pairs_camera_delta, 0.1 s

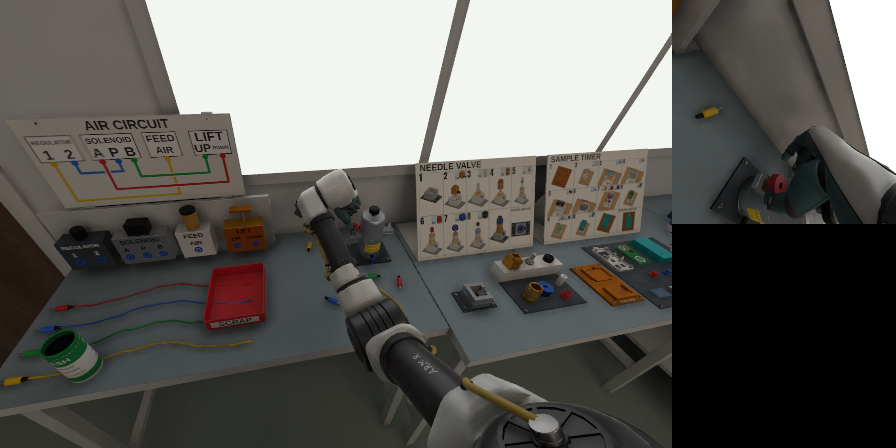R 42 -4 820, 38 68 63, -20 -61 77, 32, tips 18 13 125, 15 75 126, 7 43 75, -10 40 66, -21 39 60. Base. Head -33 35. Camera 624, 3 -79 -62

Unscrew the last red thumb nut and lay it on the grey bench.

position x=+22 y=+12 z=-13 rotation rx=+0.3 ry=-0.1 rz=-0.1 grip=-6 thumb thumb_x=-3 thumb_y=+5 thumb_z=+0 index index_x=+0 index_y=-1 index_z=+0 middle middle_x=+0 middle_y=+0 middle_z=+0 ring ring_x=+0 ring_y=+0 ring_z=+0 little little_x=+0 little_y=+0 little_z=+0 | base forward=+0 left=+0 turn_left=+0.0
